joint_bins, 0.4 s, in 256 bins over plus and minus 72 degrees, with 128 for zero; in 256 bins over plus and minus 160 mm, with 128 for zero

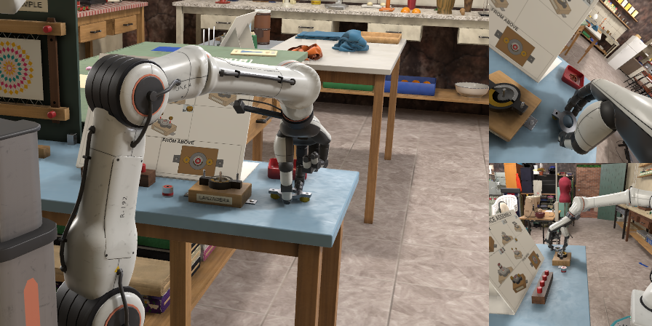R joints 10 5 96 7 56 -54, 649 -25 825, -1 -1 -100, 95 31 -1, 49, tips 21 29 177, 34 100 178, 9 99 178, -14 57 94, -30 56 84. Torso joints 187. Base. Camera -699 -724 1334, 82 50 -29, 53 -85 3

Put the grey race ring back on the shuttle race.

128 128 125 126 131 129 60 129 137 126 127 123 128 128 123 127 128 128 123 129 129 123 128 128 128 128
